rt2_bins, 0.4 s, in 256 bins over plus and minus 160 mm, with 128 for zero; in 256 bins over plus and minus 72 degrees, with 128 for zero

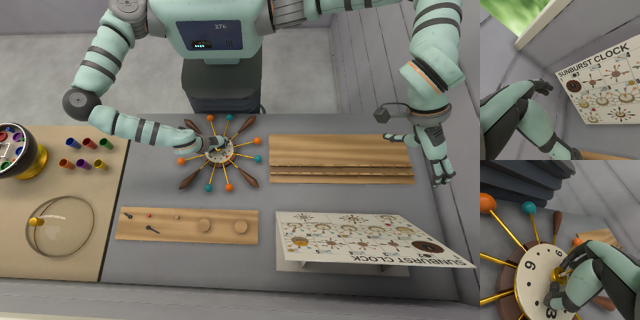R 367 0 774, 0 0 -100, -43 90 -1, 14, tips 14 21 90, 14 57 92, 6 38 53. L 530 478 1101, 0 0 -100, -80 -61 0, 81, tips 13 28 92, 18 -107 92, 4 -108 93. Base. Camera 731 146 1619, -35 -7 -93, -4 100 -6

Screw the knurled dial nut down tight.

0 127 128 127 128 128 209 186 127 124 128 127 132 128 128 128 132 128 128 128 128 128 128 0 128 128 128 128 128 128 128 128 128 128 128 128
